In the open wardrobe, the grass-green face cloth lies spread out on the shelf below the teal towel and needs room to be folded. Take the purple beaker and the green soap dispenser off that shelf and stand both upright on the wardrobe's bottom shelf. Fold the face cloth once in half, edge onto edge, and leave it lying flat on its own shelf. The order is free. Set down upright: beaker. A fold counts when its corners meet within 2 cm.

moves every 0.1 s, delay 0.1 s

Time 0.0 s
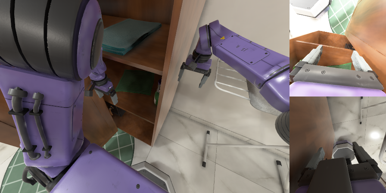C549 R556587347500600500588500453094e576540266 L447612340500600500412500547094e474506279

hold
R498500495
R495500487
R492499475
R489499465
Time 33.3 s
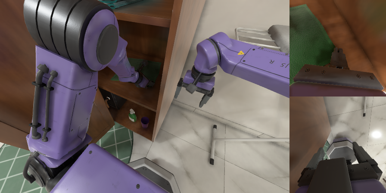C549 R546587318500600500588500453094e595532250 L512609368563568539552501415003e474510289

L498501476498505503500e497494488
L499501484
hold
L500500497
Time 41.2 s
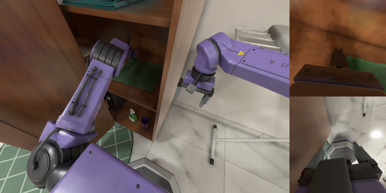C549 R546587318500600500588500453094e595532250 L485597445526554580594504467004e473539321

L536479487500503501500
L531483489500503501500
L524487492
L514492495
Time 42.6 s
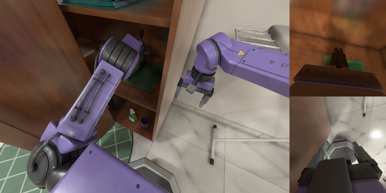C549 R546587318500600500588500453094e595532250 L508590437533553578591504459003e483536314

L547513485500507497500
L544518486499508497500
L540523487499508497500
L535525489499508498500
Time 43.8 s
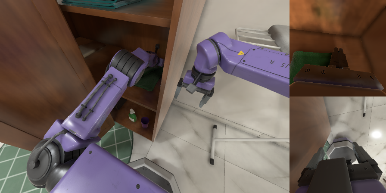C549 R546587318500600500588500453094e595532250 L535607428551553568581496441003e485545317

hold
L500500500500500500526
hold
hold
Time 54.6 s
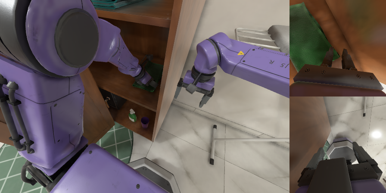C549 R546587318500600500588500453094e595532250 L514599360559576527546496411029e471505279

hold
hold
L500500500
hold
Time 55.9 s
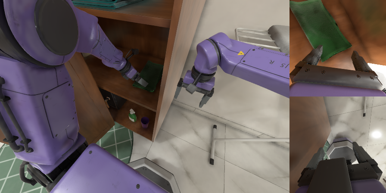C549 R546587318500600500588500453094e595532250 L490596366554580526550495413094e463504283

L477494502499498502500
L489497501
hold
hold
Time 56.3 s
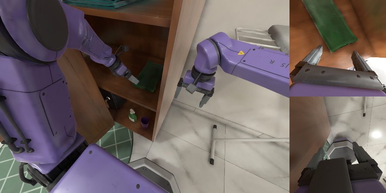C549 R546587318500600500588500453094e595532250 L482594367552581526552495415094e462503282

hold
L509502501501502501500
L520504502502504503500
L534506504504507505500
L543508505506510507500
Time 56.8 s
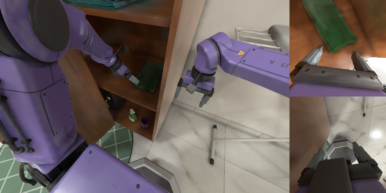C549 R546587318500600500588500453094e595532250 L485594367551582526550496413094e465504283

L549509506507512507500e530510502
L551510506507512507500e530512503
L550512505506511507500e522510506
L545515504505510506500e510508510
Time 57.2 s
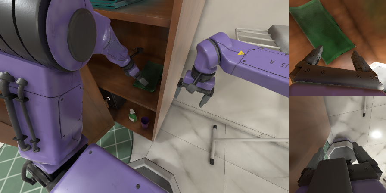C549 R546587318500600500588500453094e595532250 L498597369548584526540505408094e472507283

L532519502504507505500e499504514
L518522500e495504515
L508522498e495503513
L503521497e497503511
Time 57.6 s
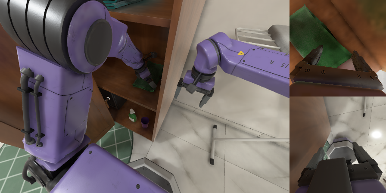C549 R546587318500600500588500453094e595532250 L511604370545586526531512406094e473509288

L501518497e499503509
L500516497e499503508
L500511498e500503505
Le500502503
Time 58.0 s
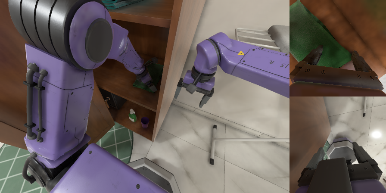C549 R546587318500600500588500453094e595532250 L511610369545585526531512406094e473510291

hold
hold
L499493500
L497483501500500499500
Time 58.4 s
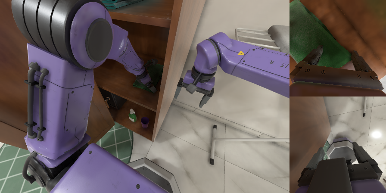C549 R546587318500600500588500453094e595532250 L511610369545585526531512406094e473510291

L491472504501500497500
L484465507501499493500
L472467512501498489500e466488500
L463471517501497485500e454491507
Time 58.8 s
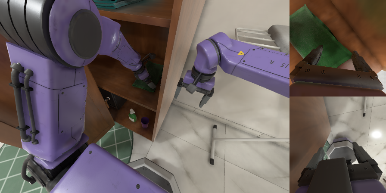C549 R546587318500600500588500453094e595532250 L507600370550582527532511406094e467507288

L455475521501496483500e446494513
L452478522501496482500e442498514
L453479520501496482500
L456481519501497484500
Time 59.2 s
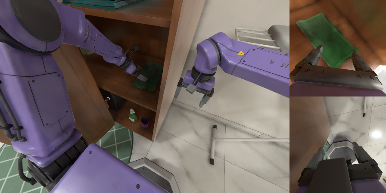C549 R546587318500600500588500453094e595532250 L492592377564571530538505408094e450506292

L465485515501497487500
L474489512500498491500
L485494506500499494500
L493497503
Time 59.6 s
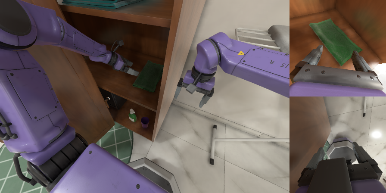C549 R546587318500600500588500453094e595532250 L483588381572562532540500409094e438507294

hold
hold
hold
hold
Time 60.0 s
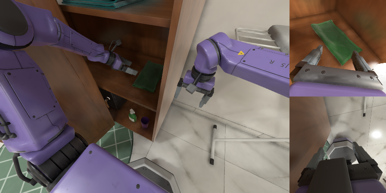C549 R546587318500600500588500453094e595532250 L482588382572561532540500409094e437507295

hold
hold
hold
hold
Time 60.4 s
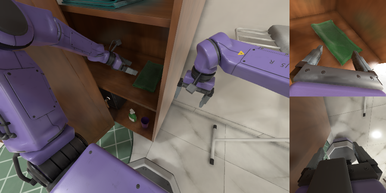C549 R546587318500600500588500453094e595532250 L482588382572561532540500409094e437507295

hold
hold
hold
hold
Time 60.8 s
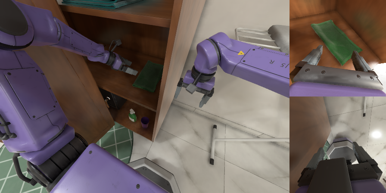C549 R546587318500600500588500453094e595532250 L482588382572561532540500409094e437507295

done
